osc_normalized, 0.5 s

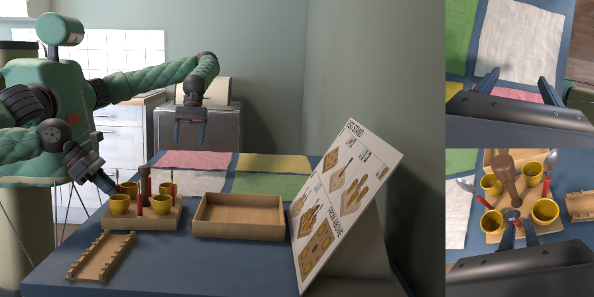R 553 -508 64, 69 16 -71, 23 -97 -1, 20. L 609 -59 119, 5 -49 -87, -100 -10 0, 80. Base. Camera 1048 -1465 419, -21 95 -22, 97 22 2

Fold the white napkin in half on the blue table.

[-0.158, 0.062, 0.375, -0.064, 0.143, 0.103, 0.49, -0.001, -0.023, -0.018, 0.115, 0.018, 0.012, -0.35, 0.001, 0.000, 0.001]
